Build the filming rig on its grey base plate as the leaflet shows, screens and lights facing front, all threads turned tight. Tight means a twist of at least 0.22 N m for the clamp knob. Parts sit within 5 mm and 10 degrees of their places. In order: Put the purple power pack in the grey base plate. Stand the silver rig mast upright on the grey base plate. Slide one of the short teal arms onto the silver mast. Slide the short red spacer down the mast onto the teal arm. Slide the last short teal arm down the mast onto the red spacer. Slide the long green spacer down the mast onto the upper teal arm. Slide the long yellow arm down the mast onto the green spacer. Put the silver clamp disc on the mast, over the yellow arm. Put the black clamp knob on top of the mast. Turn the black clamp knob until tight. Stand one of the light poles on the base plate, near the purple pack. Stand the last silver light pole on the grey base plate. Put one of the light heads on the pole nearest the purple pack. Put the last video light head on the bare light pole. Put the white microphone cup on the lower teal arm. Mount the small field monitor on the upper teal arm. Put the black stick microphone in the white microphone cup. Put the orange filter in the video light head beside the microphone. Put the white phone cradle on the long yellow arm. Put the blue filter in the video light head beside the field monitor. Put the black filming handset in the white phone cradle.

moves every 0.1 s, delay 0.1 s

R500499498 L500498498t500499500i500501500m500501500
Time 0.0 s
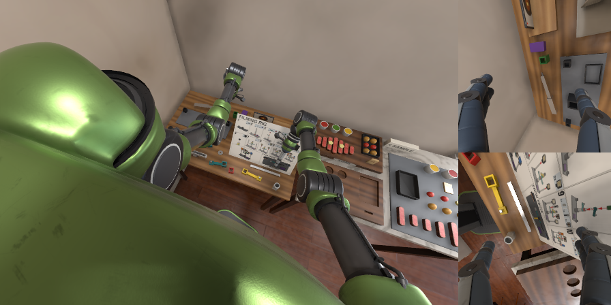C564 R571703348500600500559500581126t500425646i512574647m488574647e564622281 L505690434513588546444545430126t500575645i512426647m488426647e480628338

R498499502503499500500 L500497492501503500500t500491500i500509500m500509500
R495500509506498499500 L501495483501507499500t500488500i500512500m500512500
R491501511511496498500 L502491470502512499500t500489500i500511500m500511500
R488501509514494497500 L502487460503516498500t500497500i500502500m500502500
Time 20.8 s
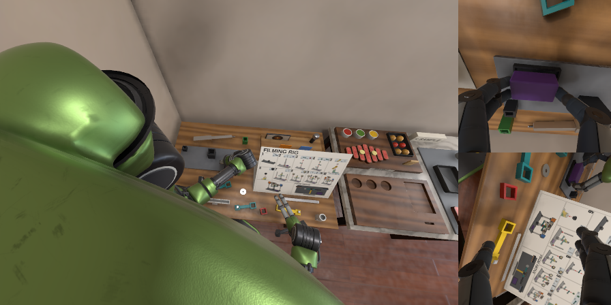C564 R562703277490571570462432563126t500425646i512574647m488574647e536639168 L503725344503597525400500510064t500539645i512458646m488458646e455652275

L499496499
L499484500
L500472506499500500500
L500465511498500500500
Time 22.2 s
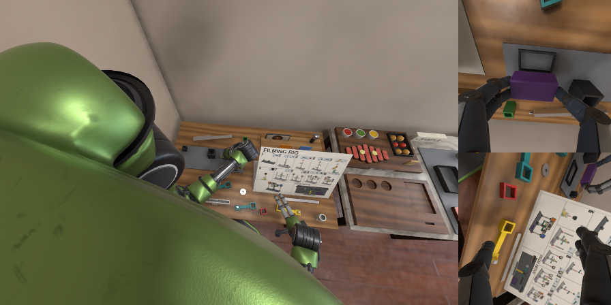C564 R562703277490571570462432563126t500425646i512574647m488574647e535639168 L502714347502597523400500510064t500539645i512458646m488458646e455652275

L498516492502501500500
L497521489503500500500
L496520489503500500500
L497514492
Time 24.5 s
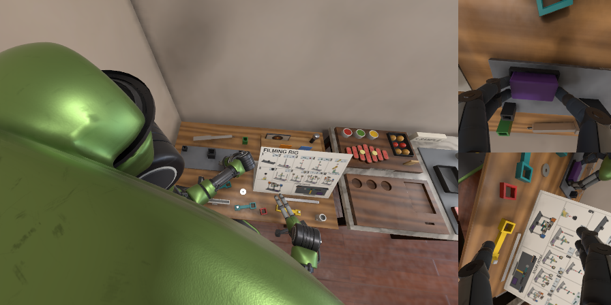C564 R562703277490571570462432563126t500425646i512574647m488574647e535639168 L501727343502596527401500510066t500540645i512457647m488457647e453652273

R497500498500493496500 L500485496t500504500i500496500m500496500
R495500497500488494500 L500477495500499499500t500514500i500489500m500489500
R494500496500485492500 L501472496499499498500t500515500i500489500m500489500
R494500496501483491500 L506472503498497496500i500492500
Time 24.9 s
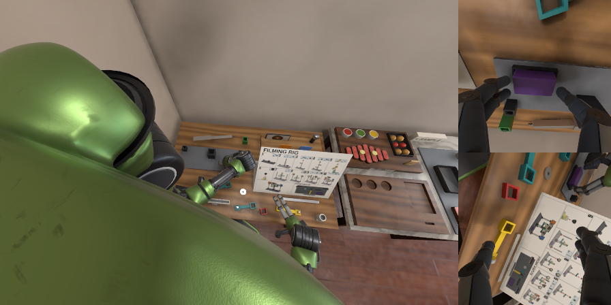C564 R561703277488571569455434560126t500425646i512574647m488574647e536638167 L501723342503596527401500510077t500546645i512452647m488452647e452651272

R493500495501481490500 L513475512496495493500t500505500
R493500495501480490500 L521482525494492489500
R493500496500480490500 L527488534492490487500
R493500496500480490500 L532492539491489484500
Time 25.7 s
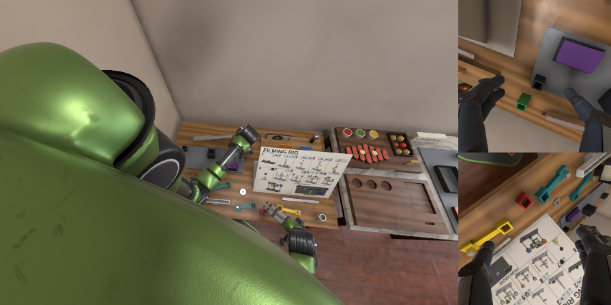C564 R556704274474575561420448530126t500425646i512574647m488574647e539636162 L517712358525596515404526489096t500557645i512445647m488444647e465652285

R492500495501480489500 L538494519490487482500
R492500496501480490500 L538494517490488482500
R492500496501480490500 L538495516491488482500
R492500495500480490500 L539495515491488482500
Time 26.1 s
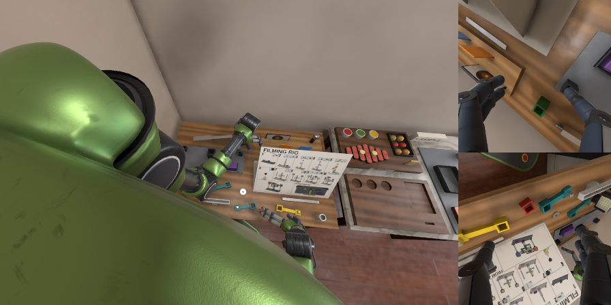C564 R553704272470578555409459509126t500425646i512574647m488574647e542634160 L531711365543590509415543471096t500557645i512445647m488444647e472650295

R492500495500480490500 L539496515490487482500
R492500496501481490500 L539496513490487481500
R493500496501483491500 L539498510490487481500
R493500496501485492500 L540500505490487482500
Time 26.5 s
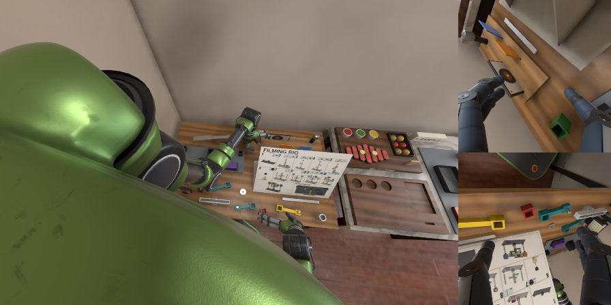C564 R551704271468582547405471486126t500425646i512574647m488574647e546633158 L546709370560580506431555453096t500557645i512445647m488444647e477648303

R495500497501488494500 L541502502490488482500
R496500498500493496500 L542504499491488482500
L541506497491488482500
L538508496492489483500
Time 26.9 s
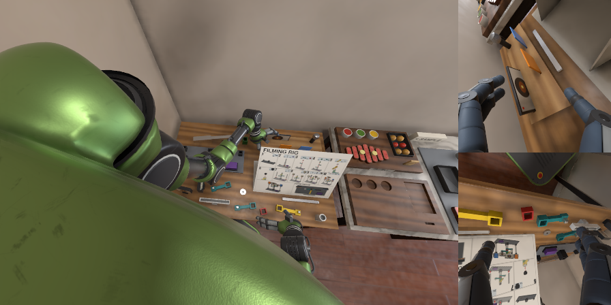C564 R549704270467584543407478472126t500425646i512574647m488574647e548633157 L560710372575566508452561437096t500557645i512445647m488444647e480645308

L534511496493490485500
L525512496495492489500
L517511497496495493500
L509508497
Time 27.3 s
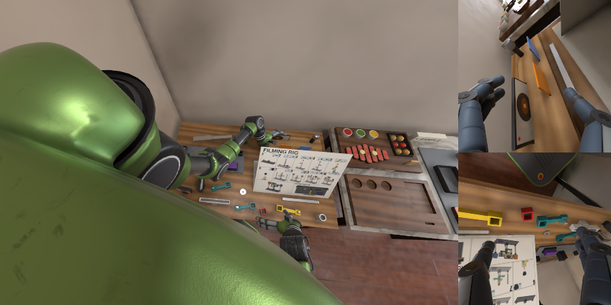C564 R549704270468585542407479471126t500425646i512574647m488574647e549633157 L573713371584553512472562427096t500557645i512445647m488444647e483644311

L504504499499499498500
L501502499
hold
hold
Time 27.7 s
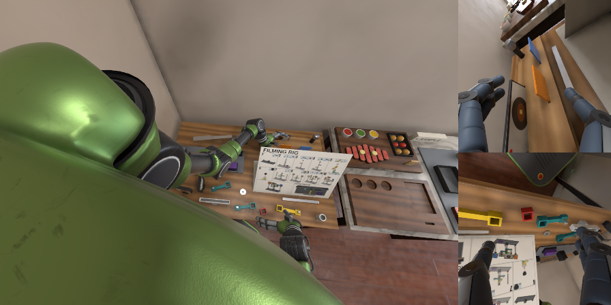C564 R549704270468585542407479471126t500425646i512574647m488574647e549633157 L576715370585550513475561425096t500557645i512445647m488444647e485643312

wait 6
L498507500
L497514500500499500500
L497517500
L498515500
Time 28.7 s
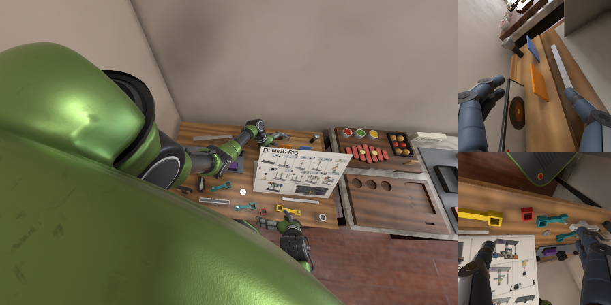C564 R549704270468585542407479471126t500425646i512574647m488574647e549633157 L575717370585550513476561425096t500557645i512445647m488444647e485642313

L499512500
L499509499
R498499499 L499506499
L499504499
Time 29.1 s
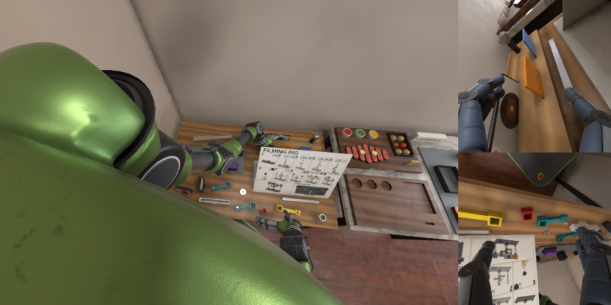C564 R549704270468585542407479471126t500425646i512574647m488574647e549633157 L575722370585550514476561425095t500557645i512445647m488444647e487641315

L497504499
L494503498501500501500t500503500
R500500501 L489503496501501502500
L484502494501501504500t500505500
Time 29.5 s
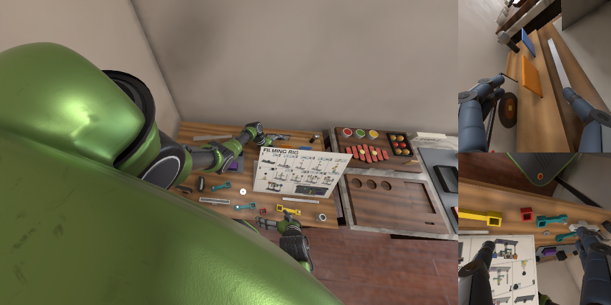C564 R548704270468585543407479471126t500425646i512574647m488574647e550633157 L575723371585550514476561424092t500554646i512445647m488444647e487640316

L478502492502502505500t500507500
L475502491502502506500t500508500
L480502493t500509499
Lt500503499
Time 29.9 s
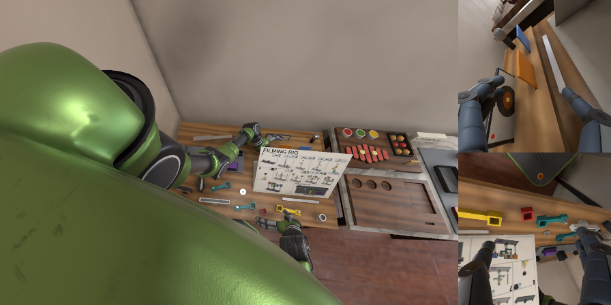C564 R548704270468585542407479471126t500425646i512574647m488574647e549633157 L570723369583554513473560425093t500554646i512444647m488444647e483644311

Lt500498500
Lt500497500
hold
hold
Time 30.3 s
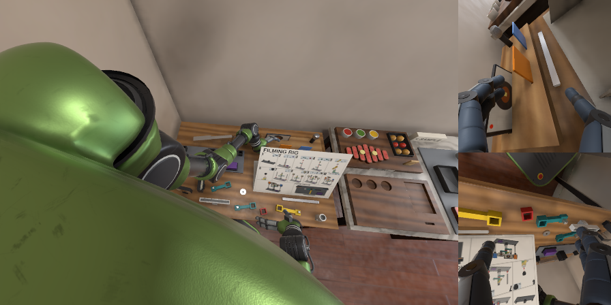C564 R549704270468585542407479471126t500425646i512574647m488574647e549633157 L566723368582556513470560426097t500558646i512445647m488444647e481645309

hold
L499493499500499501500t500504500i500495500m500496500
L499487500499498501500t500513500i500487500m500487500
L498482500498495502500t500517500i500483500m500483500
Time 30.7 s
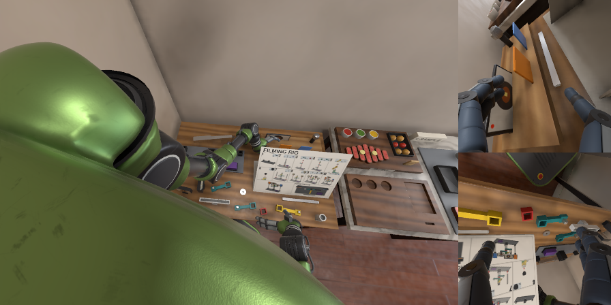C564 R549704270468585542407479471126t500425646i512574647m488574647e549633157 L566722368582556513470560426100t500559646i512442647m488442647e481645309

L497481501496492503500
L496482501494488505500i500493500
L495484502492484506500m500498500
L494486503490482506500
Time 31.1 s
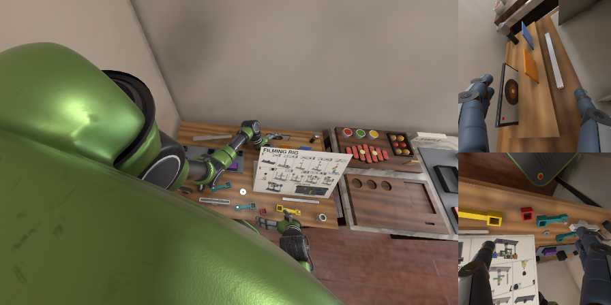C564 R549704270468585542407479471126t500425646i512574647m488574647e549633157 L565716368577561518476555420126t500575645i512426647m488426647e479646305

L494487504490481506500
L494487504490481507500
L494488503490481507500
L495489503489480507500
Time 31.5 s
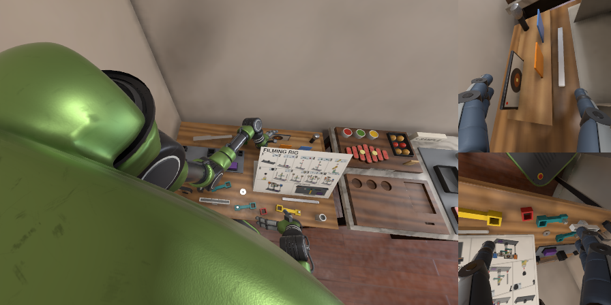C564 R549704270468585542407479471126t500425646i512574647m488574647e549633157 L563712370567570527491543410126t500575645i512426647m488426647e478647303

L495491502489480507500
L497494501489480507500
L498496500489481507500
L499500498489481507500
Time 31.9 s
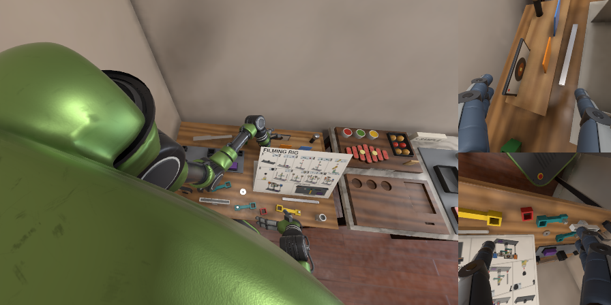C564 R549704270468585542407479471126t500425646i512574647m488574647e549633157 L561710371553579532510531405126t500575645i512426647m488426647e478648302

L500502497489481507500
L500503496489481507500
L500503496489481507500
L500504496489481507500
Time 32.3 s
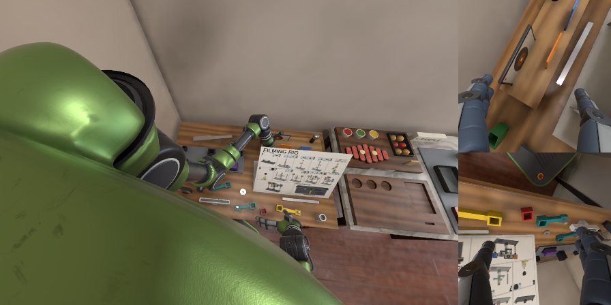C564 R549704270468585542407479471126t500425646i512574647m488574647e549633157 L561711370538587531530520407126t500575645i512426647m488426647e480647303

L500504496489481507500
L500504497489481507500
L500504497488481507500
L499505498488481506500
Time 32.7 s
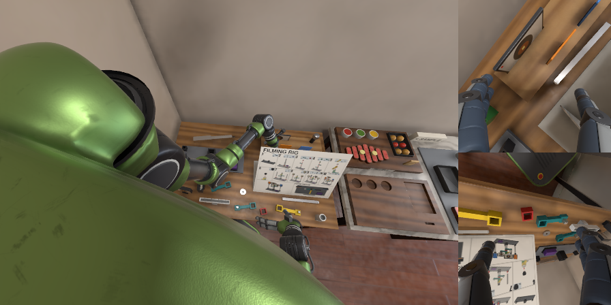C564 R549704270468585542407479471126t500425646i512574647m488574647e549633157 L561713369526593527547512413126t500575645i512426647m488426647e483646305

L499506499488481506500
L497508499488481506500
L496509500488481507500
L495512501488481507500
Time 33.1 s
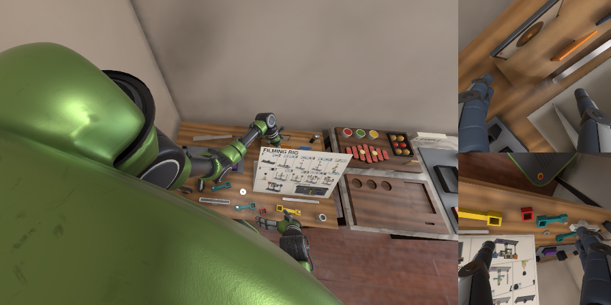C564 R548704270468585542407479471126t500425646i512574647m488574647e549633157 L560715369511598516567504426126t500575645i512426647m488426647e486644308

L495513502488482507500
L495514502489483506500
L495514501491485505500
L495514501493489504500
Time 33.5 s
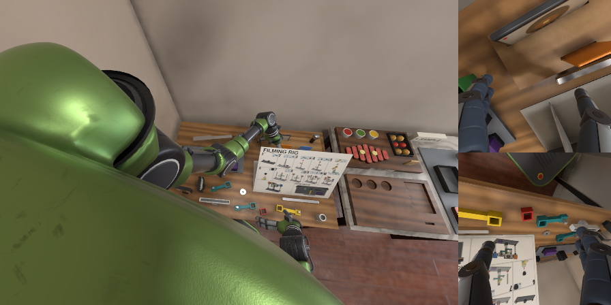C564 R548704270468585542407479471126t500425646i512574647m488574647e549633157 L559720369501600503581501442126t500575645i512426647m488426647e490641313

L496513500495493502500
L498509500497496501500
L499505500
hold
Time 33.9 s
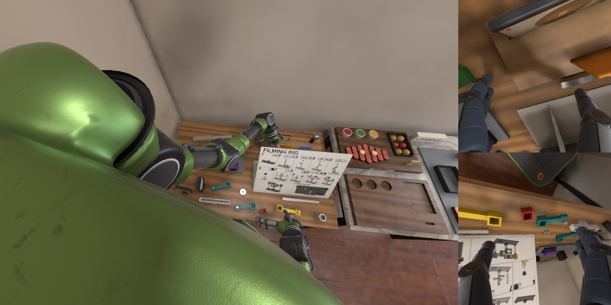C564 R548704270468585542407479471126t500425646i512574647m488574647e549633157 L558725369498600497586500449126t500575645i512426647m488426647e492638317

hold
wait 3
L499505500500499500500
L499511501
L499513501
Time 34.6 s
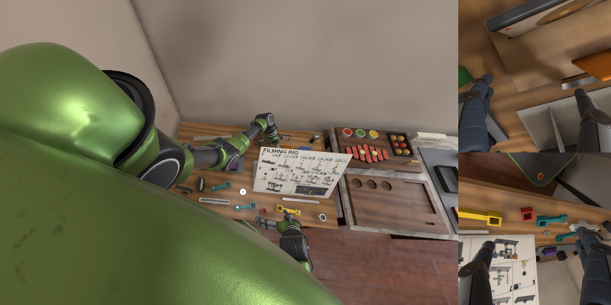C564 R548704270468585542407479471126t500425646i512574647m488574647e549633157 L558726369498600497586500450126t500575645i512426647m488426647e492638318

L499512500
L499509499
L499506499
L499504499
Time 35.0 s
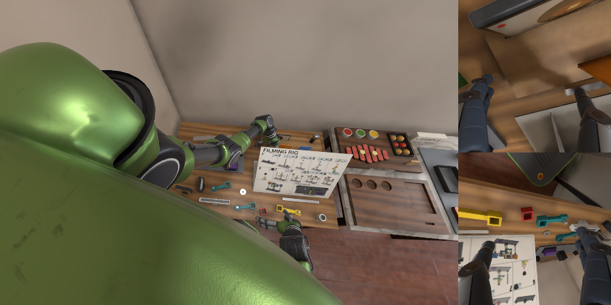C564 R548704270468585542407479471126t500425646i512574647m488574647e549633157 L557730369498600497587500450126t500575645i512426647m488426647e494636320

L499503500
hold
hold
hold
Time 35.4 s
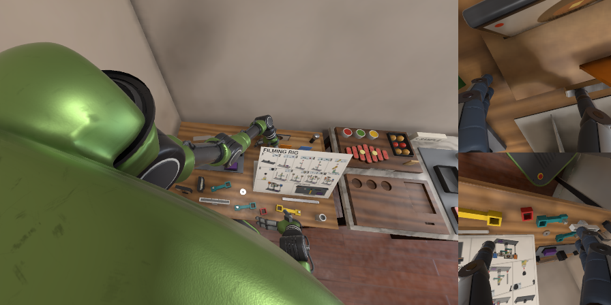C564 R548704270468585542407479471126t500425646i512574647m488574647e549633157 L558731370498600497587500450126t500575645i512426647m488426647e495635321

L499501499
hold
L499502499
hold
L499501499
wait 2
L498501498
L496501498500500501500t500498501
L493501497499500502500
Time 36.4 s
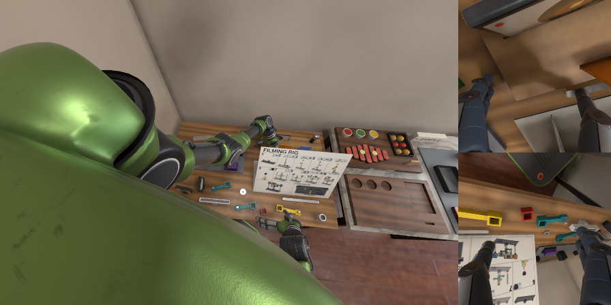C564 R549704270468585542407479471126t500425646i512574647m488574647e549633157 L557731370499600497587499450126t500576645i512426647m488426647e495635321

L489501496498500503500
L486501495497500503500
L483501494497500503500
L483501494497500503500t500496502
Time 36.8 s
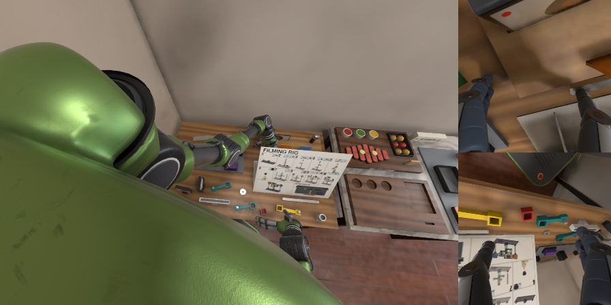C564 R548704270468585542407479471126t500425646i512574647m488574647e549633157 L555731369497600494587500450126t500577645i512426647m488426647e493636321

L485501495
L489501497499500502500
Lt500499500
Lt500502499
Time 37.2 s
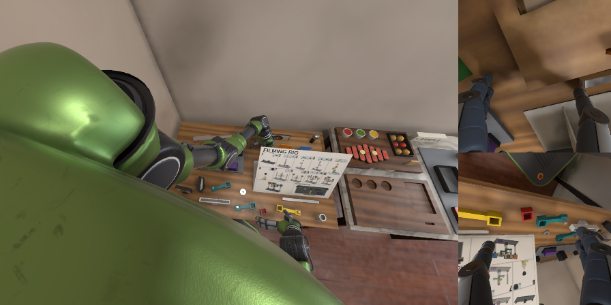C564 R548704270468585542407479471126t500425646i512574647m488574647e549633157 L550732367495600491587500450126t500573647i512426647m488426647e491638319

hold
L500499499
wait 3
L497499498502494498500
L495499497505489497500
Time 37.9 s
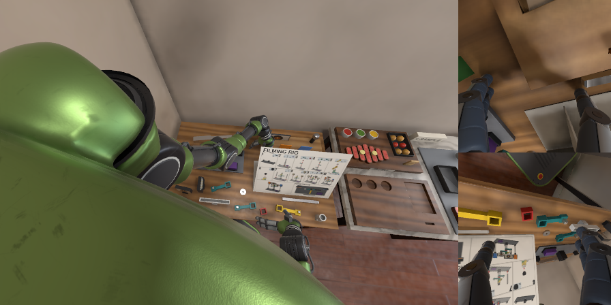C564 R548704270468585542407479471126t500425646i512574647m488574647e549633157 L550732367494599491587501450126t500575646i512426647m488426647e491638319

L492500496507484496500
L492499497507483496500
L493500499505484497500
L495500503503486499500
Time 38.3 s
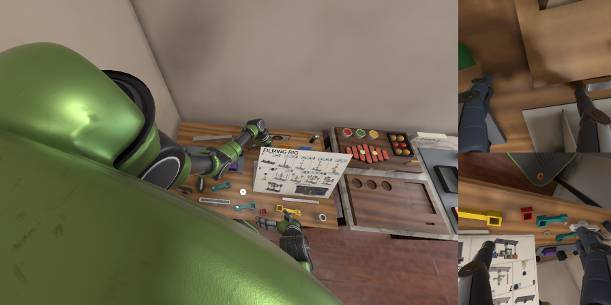C564 R548704270468585542407479471126t500425646i512574647m488574647e549633157 L548732366499600497594500465126t500575646i512426647m488426647e484644310

L497500507
L498500508
L499499508500501500500
L500499507
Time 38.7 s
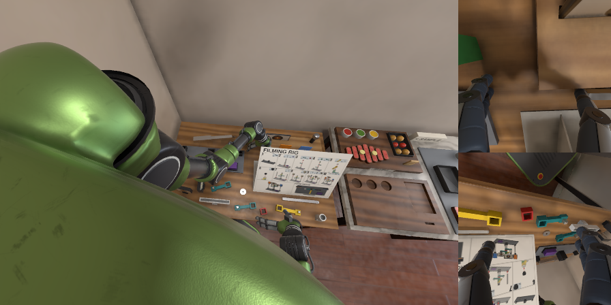C564 R549704270468585542407479471126t500425646i512574647m488574647e549633157 L547732368500600500597500476126t500575646i512426647m488426647e482645308

L500499505500502500500
hold
hold
hold
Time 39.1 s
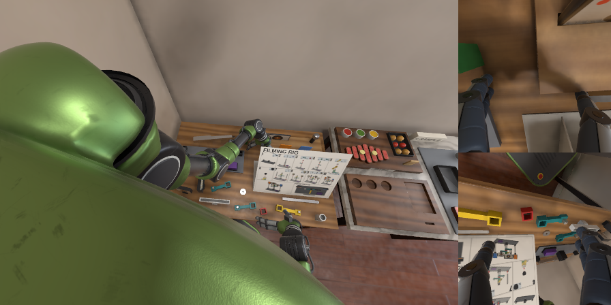C564 R549704270468585543407479471126t500425646i512574647m488574647e549633157 L547732370500600499597500474126t500576645i512426647m488426647e483644310

L500491500t500495500i500504500m500504500
L498484498t500487500i500512500m500512500
L495475498501501500500
L490470500501503501500t500488500i500510499m500510499
